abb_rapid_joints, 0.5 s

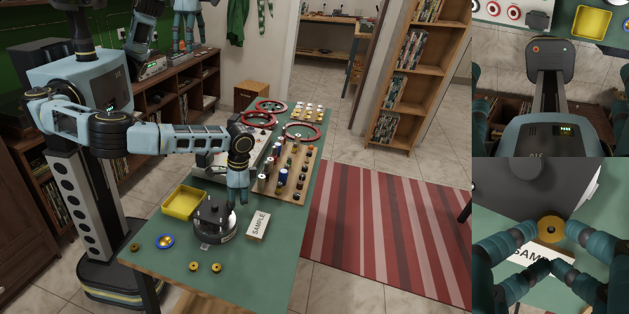R joints 94 27 -104 59 -81 81 105, 602 -203 105, 0 0 -100, -29 96 0, 18, tips 19 -16 131, 19 18 131, -19 6 127, -19 -6 127. L joints 154 -6 -128 47 -18 111 -46, 412 0 510, 0 0 -100, 0 -100 0, 112, tips 19 66 131, 19 -66 131, -19 -66 131, -19 66 131. Torso joints 675. Base. Camera 702 -811 680, -14 82 -56, 98 19 3
T_ROB_R: MoveAbsJ [93.5,26.6,-104.5,59.0,-80.7,80.6,104.6], vmax, fine, tool0;
T_ROB_R: g_MoveTo 18.0;
T_ROB_R: Set_thumb [18.5,-16.2,130.9];
T_ROB_R: Set_index [18.6,18.0,130.7];
T_ROB_R: Set_middle [-18.6,6.2,127.0];
T_ROB_R: Set_ring [-18.6,-6.2,126.8];
T_ROB_L: MoveAbsJ [154.0,-6.0,-127.5,47.3,-18.4,110.8,-46.0], vmax, fine, tool0;
T_ROB_L: g_MoveTo 111.7;
T_ROB_L: Set_thumb [18.6,66.1,131.0];
T_ROB_L: Set_index [18.6,-66.1,131.0];
T_ROB_L: Set_middle [-18.6,-66.1,131.0];
T_ROB_L: Set_ring [-18.6,66.1,131.0];
Set_torso [675.5];
Set_base [0.0,0.0,0.0];

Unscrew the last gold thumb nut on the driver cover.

T_ROB_R: MoveAbsJ [94.5,29.5,-104.5,67.9,-81.8,80.1,33.1], vmax, fine, tool0;
T_ROB_R: g_MoveTo 3.6;
T_ROB_R: Set_thumb [18.5,-8.8,128.2];
T_ROB_R: Set_index [18.6,7.8,128.0];
T_ROB_R: Set_middle [-18.6,7.6,127.4];
T_ROB_R: Set_ring [-18.6,-8.1,128.4];
T_ROB_L: MoveAbsJ [154.1,-6.0,-127.5,47.2,-18.3,110.9,-46.0], vmax, fine, tool0;
